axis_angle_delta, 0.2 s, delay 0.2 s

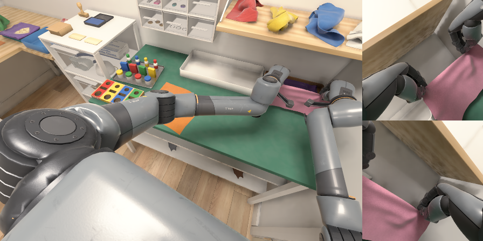R 784 -227 150, 57 -2 -82, 82 -3 57, 0, tips 16 50 120, 24 54 124, 6 56 125, -13 49 121. L 756 -47 148, 56 -7 -83, -82 10 -56, 0, tips 16 -50 120, 25 -58 124, 6 -57 124, -13 -54 121. Base. Camera 111 37 611, 48 29 -83, 52 -85 0

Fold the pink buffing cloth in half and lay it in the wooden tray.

right position: -2.6 -0.7 -1.3; rotation: 0.02 0.99 0.10 5.4; thumb: 0.6 2.3 -1.4; index: -0.2 -1.9 -0.9; middle: 0.0 -1.2 -0.6; ring: 0.0 0.0 0.0
left position: -2.6 -0.7 -1.3; rotation: 0.08 0.96 0.26 5.6; thumb: 0.6 -2.3 -1.4; index: -0.2 1.7 -0.8; middle: 0.0 1.1 -0.5; ring: 0.0 0.0 0.0
base: 0.0 0.0 0.0
